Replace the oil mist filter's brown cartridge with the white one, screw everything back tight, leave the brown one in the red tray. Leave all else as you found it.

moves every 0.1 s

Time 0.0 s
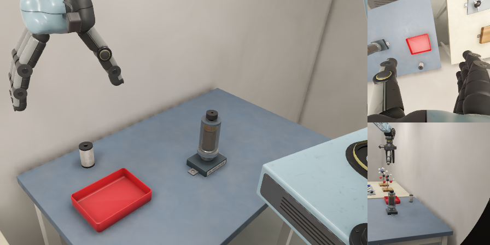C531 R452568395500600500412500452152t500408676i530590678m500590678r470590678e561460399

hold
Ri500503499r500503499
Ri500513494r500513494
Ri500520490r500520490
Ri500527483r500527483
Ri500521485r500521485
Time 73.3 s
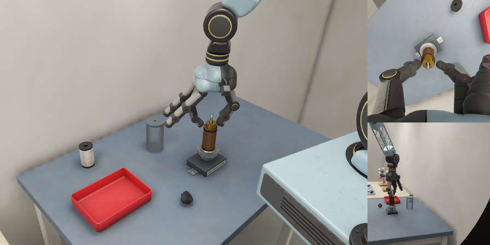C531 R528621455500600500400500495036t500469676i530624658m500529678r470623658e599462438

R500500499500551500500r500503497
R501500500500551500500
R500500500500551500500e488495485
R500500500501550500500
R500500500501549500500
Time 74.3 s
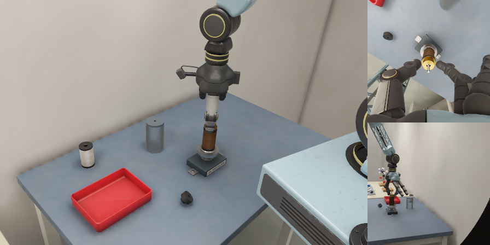C531 R528621455500600500520500598036t500469676i530624657m500529678r470625657e586458423

R500500500501549500500
R500499499501549500500
R500500500500548500500
R500500500500548500500
R500500500500549499500
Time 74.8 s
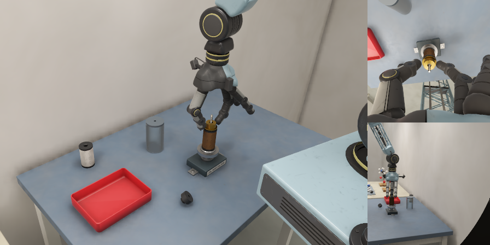C531 R528621455500600500589500546036t500469676i530624657m500529678r470625657e582457417

R500499500501549499500
R500500500501549500500e494499493
R500500500500548500500
R501500500500547500500
R500500500500535500500
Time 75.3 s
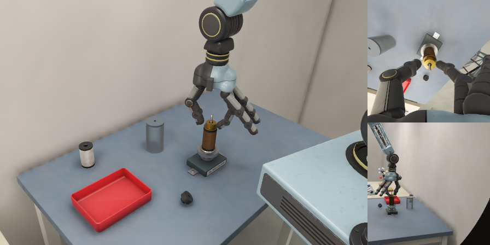C531 R528621454500600500593500462036t500469676i530624657m500529678r470625657e578456413

R500500499500516500500
hold
hold
Rt500501500m500499500
Rt500505500m500496500
R500500501500499500500t500506500m500495500
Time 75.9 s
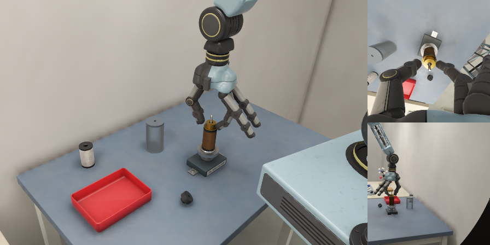C531 R528621454500600500590500456034t500471676i530624657m500528678r470625657e577456412

R501500501500498500500t500506500m500495500
Rt500506500m500499500
R500499500500498500500t500506500
R500499500500495500500t500504499i500499501m500492498r500498502
R501500500500479500500t500507497i500493506m500485495r500493506
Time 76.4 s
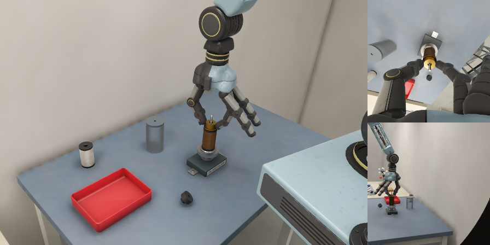C531 R528621455500600500592500460026t500476677i530624657m500526679r470625657e578456412

R501500500500462500500t500511495m500479492r500493506
R500500501500453500500i500492506m500481493r500492506
R500499501500451500500t500512496i500492506m500481494r500492506
R500499501500451500500t500512496i500492506r500492506
R500499501500451501500i500492505r500492505
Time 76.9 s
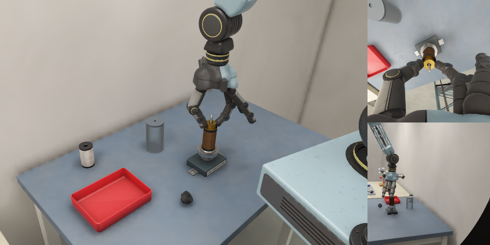C531 R528621454501600500593499537024t500476676i530613667m500524678r470613666e581457416

R500499501500451501500i500492505r500492505e511501511
R500499501500451500500i500492505r500492505
R500499502500451500500i500492505r500492505
R499499501499451500500i500492504r500492504
R499500501499451501500
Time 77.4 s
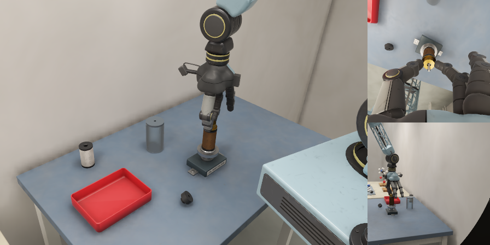C531 R529621454501600500529500596024t500476676i530600674m500523678r470600674e585457421

R499500501500451501500
R499499501500451501500i500497501r500496501
R499499501500451500500e512503515
R499500501499451500500
R499500501499451500500
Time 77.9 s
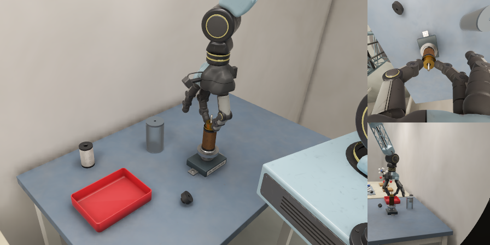C531 R529621454500600500444500583024t500475676i530595676m500523678r470594676e591458427

R499499501500450500500
R499499501500449501500
R499500501500448501500
R499500501499449500500
R499499501500448500500e516509521
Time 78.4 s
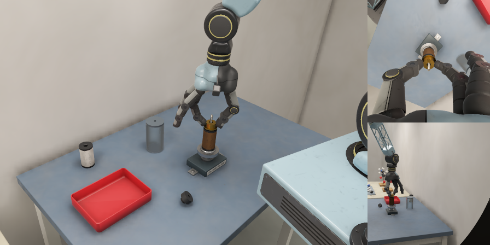C531 R529621455500600500400500505024t500475676i530595676m500523678r470594676e597460435

R499500501500447500500
R499500500500447500500
R499500500500446500500
R499499500500446500500e522515528
R500500501499446500500
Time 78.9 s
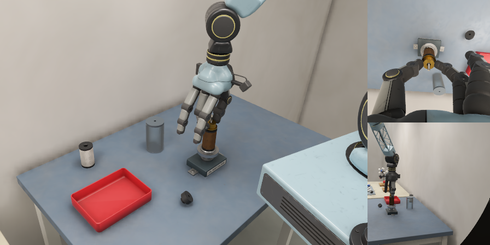C531 R529621455500600501439500420024t500475676i530595676m500523678r470594676e606466447

R500500501499447500500
R499500500500448500500
R500500500500448500500
R500500500500449500500
R500500500500451500500e519525528
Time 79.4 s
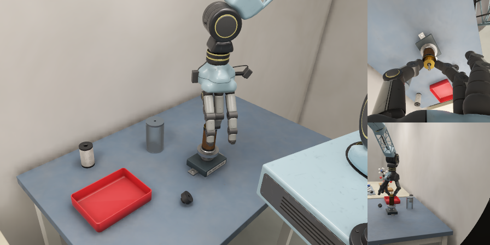C531 R529621455500600500538500408024t500476676i530595676m500523678r470594676e619480465

R500500500500466500500
R500500501500485500500
hold
hold
Rt500511496m500483494
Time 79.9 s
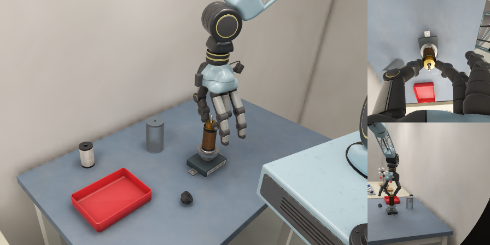C531 R529621455500600500558500418024t500476676i530595676m500524678r470594676e620482468

R500500500500502500500t500505499m500492498
Rt500499500m500499500
R500500500500505500500m500501500
R500500500500522500500t500499500
R500500500500540500500t500499500
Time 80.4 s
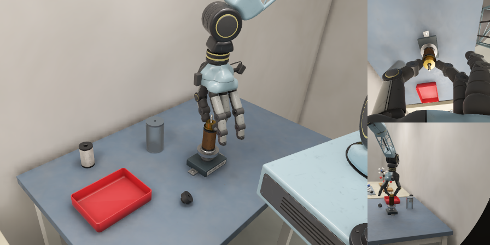C531 R529621455500600500546500411027t500475676i530595676m500526679r470594676e619480465

R500499499500549500500t500497500i500504498m500501500r500504498
R500499500500551500500t500494499i500508496m500505499r500509496e481477472
R500500500500551500500t500494499i500516491r500519490
R500500500501552500500t500496500i500516490m500502500r500517490
R500500499501553500500t500499500i500515490r500515490e481483472
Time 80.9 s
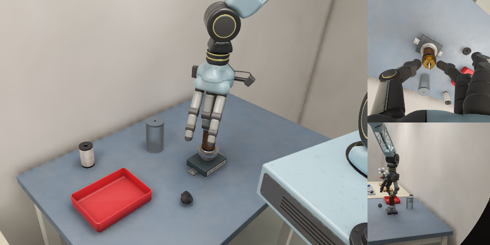C531 R529621455500600500457500410038t500469676i530609668m500530678r470611668e608468450

R500499499500553500500i500511492m500499500r500512491
R501500500500552500500i500508494r500509493
R500499500500552500500i500506495r500506495
R500499499500553500500i500505496
R500500500500553500500
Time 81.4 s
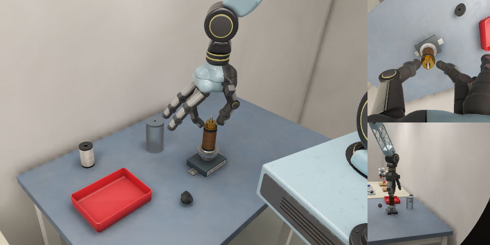C531 R528621454500600500401500484037t500469676i530622658m500529678r470623658e599461437

R500500500500552500500r500501499
R499500500500551500500
R500499500500551500500e489496487
R501500500500550500500
R501500500500549500500
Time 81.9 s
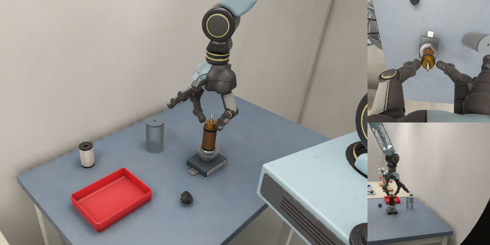C531 R529621455500600500429500570037t500469676i530624657m500529678r470624657e592458429

R500500499500533500500
R500500499500514499500
R500500500
hold
hold
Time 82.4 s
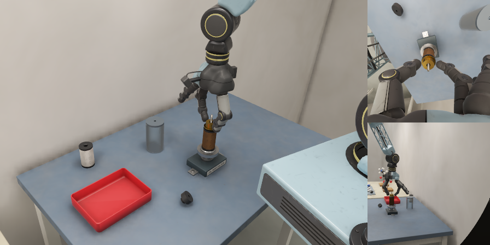C531 R528621454500600500453500588037t500469676i530624657m500529678r470624657e590458426

hold
R500500500500499500500t500503500m500497500
Rt500505500m500495500
R500500500500498500500t500505500m500495500
Rt500505500m500495500
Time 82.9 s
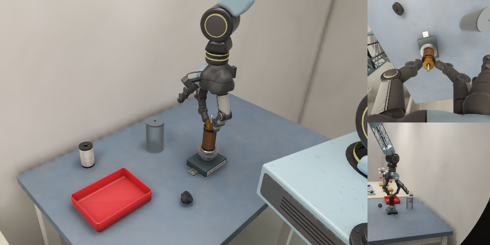C531 R528621454501600500451500587028t500473676i530624657m500524678r470624657e590458426

R501499500500498501500t500505500m500495500
R501499500500495501500t500499500m500499500
R500500500500479500500t500504499i500499501m500493498r500499502
R500500501500461500500t500508497i500495505m500486495r500495504
R500500501500451500500t500512496i500493506m500481493r500493506
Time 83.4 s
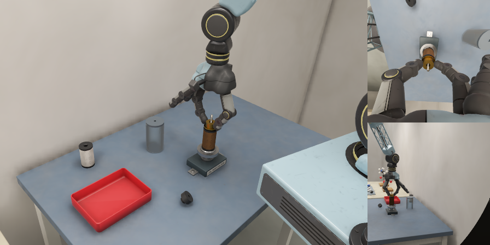C531 R528621454500600500422500562024t500474676i530622659m500522678r470621659e592458428

R501500500500449500500i500492506m500483494r500492506e514505517
R500500500500449500500t500513496i500492506m500483494r500492506
R500499501500448500500i500492506r500492506
R500499501500448500500i500492505r500492505
R500500501499448500500i500492505r500492505e518510523
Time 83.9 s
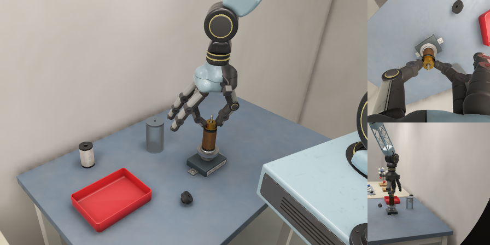C531 R529621454500600500404500473024t500475676i530609669m500522678r470609668e599461437

R499500502499448500500i500492505r500492505
R499499502500447500500i500492505r500492505
R499499501500447500500i500492505r500492504e520514526
R499500501500447500500m500482493r500492504
R499500502499448501500
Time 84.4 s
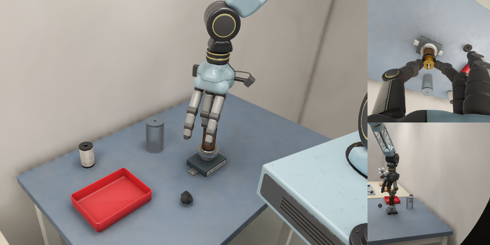C531 R529620455500600500467500406023t500476676i530598675m500522678r470597675e609468450

R499499501500449501500i500499500r500496502
R499499501500449500500e520522530
R499499500500450500500
R499500501500451500500t500511496i500498500
R499500501500466500500
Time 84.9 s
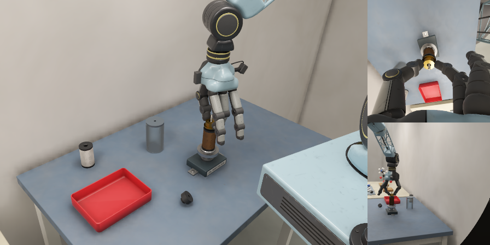C531 R529620455500600500553500415023t500476676i530596676m500523678r470595676e619479465

R499500500500486500500i500497501
hold
R499500500
hold
R499495500500500500500
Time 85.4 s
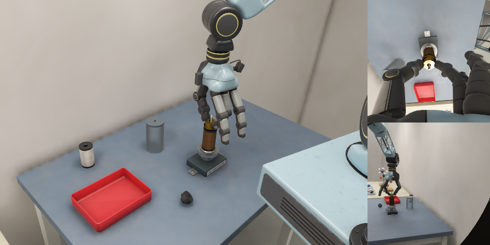C531 R529620455500600500558500418023t500476675i530594676m500523678r470595676e620481467

R499488500
R499478500e512494492
R500470501
R504463505
R509460510500501500500
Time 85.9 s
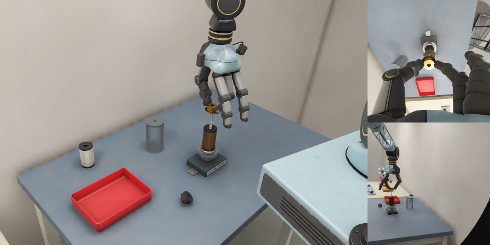C531 R529606456500600500558500418023t500476675i530594676m500523678r470595676e627478461

R519476520500504500500
R527499530500509500500
R531519536499512500500
R530527534499513500500
R529531531500513500500e511510509
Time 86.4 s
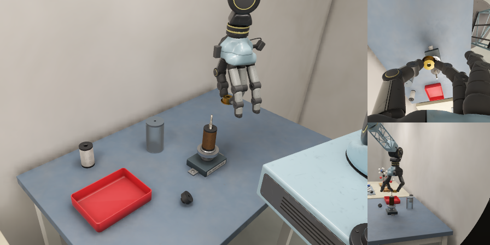C531 R543610472499600499543499410023t500476675i530594676m500523678r470595676e640479459

R527533530501513499500e508510510
R526535529501512499500
R525536529501512500500
R525537528501512500500
R525538527501513500500
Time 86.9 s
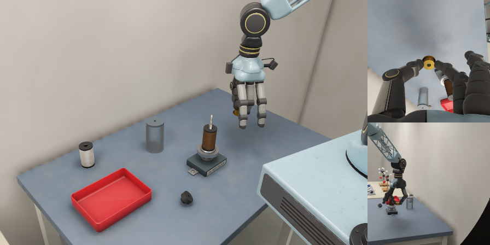C531 R556629487500600499522499402023t500476675i530594676m500523678r470595676e644486466

R523539525501513499500
R521540524501512499500e502521520
R519541522501512500500
R517542519500512500500
R511535512501512500500
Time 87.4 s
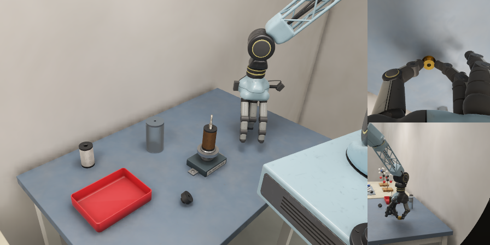C531 R567650499500600499499499400023t500476675i530594676m500523678r470595676e645497476

R505527506501511500500
R502516502501508500500
R501509501500506500500
R500503500
R500502499
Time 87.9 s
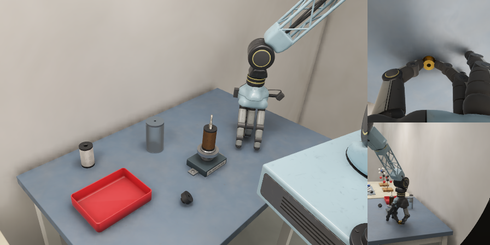C531 R567656500499600500488500401023t500476675i530594676m500523678r470595676e642501480

hold
hold
R500502500500501499500t500506498m500488496
R500501500t500501500m500498500
R500501500500502500500t500499500m500501500
R500500499
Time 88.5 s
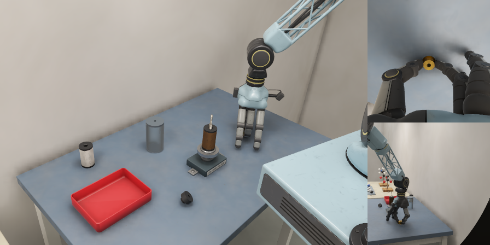C531 R567656500500600500486500401026t500475676i530594676m500524678r470595676e641500480

R500500499500501500500t500499500
R499499500500501500500t500499500m500501500e502501500
R500493500500501500500t500496500m500504500e504498497
R500486500500501500500t500491500i500514493m500508500r500514493e505492493
R500476499t500489500i500520489m500510500r500520489e506485487
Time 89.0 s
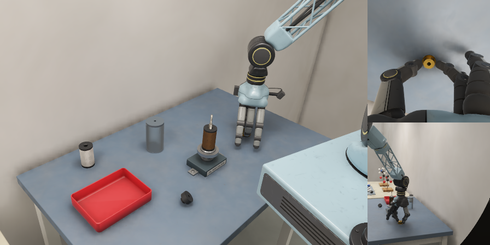C531 R567653500500600500484500401034t500471676i530597675m500528678r470598675e643499478

R499468499500501500500t500489500i500520488m500510500r500522486e508481481
R497458497i500516489r500514490e508476475
R494451494i500511491r500510492e507472471
R490449489500501500500i500507494r500506495e504471470
R486450485i500504496r500504496e501473470
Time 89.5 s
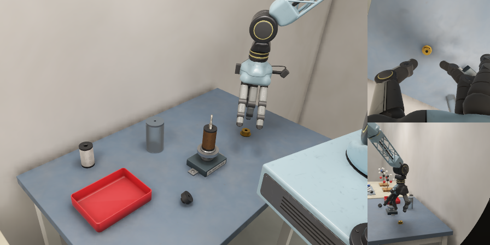C531 R565631497500600501482501402055t500460676i530622659m500538678r470622659e646485465

R483453481t500499500
R481455478499501500500
R478457475i500501499r500501499
R476459474
R474462471
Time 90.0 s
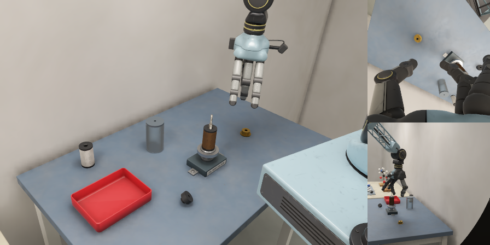C531 R555608485500600501481501402055t500459676i530624657m500538678r470624657e643472449

R473465469499501500500r500501500
R471469467e487486482
R468474465e485488486
R466481463e480490489
R466490461499501500500e478493495
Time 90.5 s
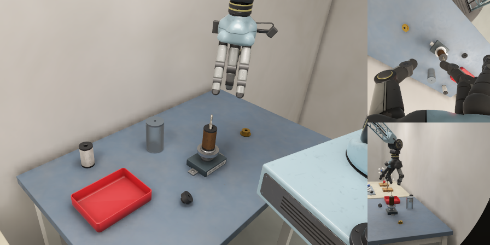C531 R540593468500600500480500402056t500459676i530624657m500538678r470625657e634464439

R469507465e481505516
R474523472e482515533
R483538482e478516534
R491547489e473514529
R496551494500501501500e472514527
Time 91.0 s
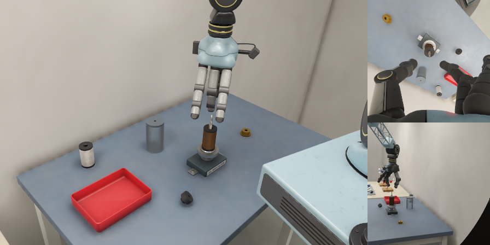C531 R528606455501600500479500402056t500459676i530624657m500538678r470625657e621469450

R499551499e473516527
R501543500e477515522
R501532500e482512515
R501520500e489507509
R501512500e493504505
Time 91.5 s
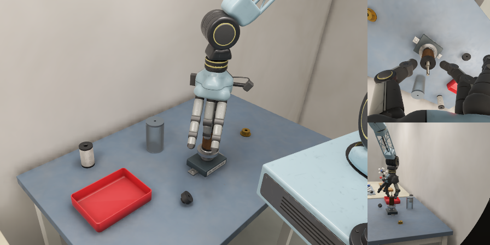C531 R528626454500600500478500402056t500459676i530624657m500538678r470625657e610476461

R500505500500501500500e497502502
R500501500e499501500
hold
hold
hold
R501501501t500503500m500497500
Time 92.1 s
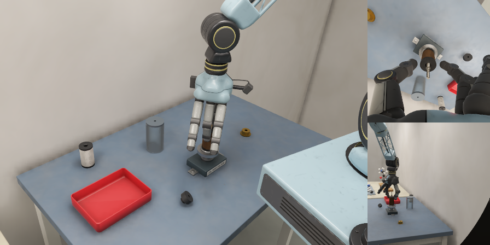C531 R528628454500600500477500403056t500459676i530624657m500538678r470625657e609476461

R502501503500501500500t500505500m500495500
R502500502500502500500m500495500
Rt500505500m500495500
R500500500500502500500t500505500m500495500
Rt500505500m500495500
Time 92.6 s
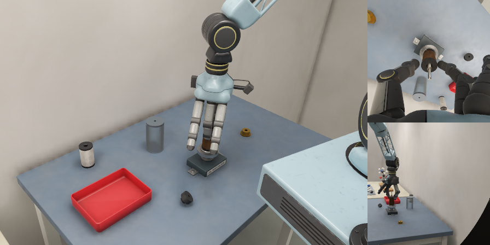C531 R529628455500600500474500403041t500466676i530624657m500531678r470625657e610476461

R500500500500502500500t500505500m500495500
Rt500505500m500499500
R500500500500502500500t500505500
Rt500503499i500499501m500494498
R500500500500502500500t500506498i500497503m500485496r500496503
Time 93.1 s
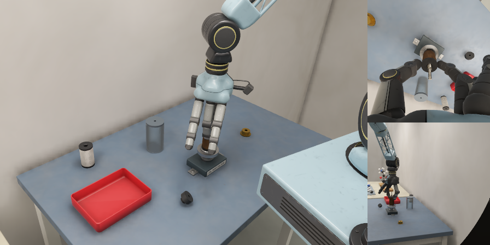C531 R529628455500600500472500404037t500470676i530624657m500530678r470625657e609476461

R500499500t500511496i500494505m500477492r500492507
R500494500501501500500t500512496i500492506m500478493r500493506
R500486500501502500500t500513496i500492506m500478493r500492506
R500476500500502500500i500492506r500492506
R500468501499502500500i500492505r500492506e520488484
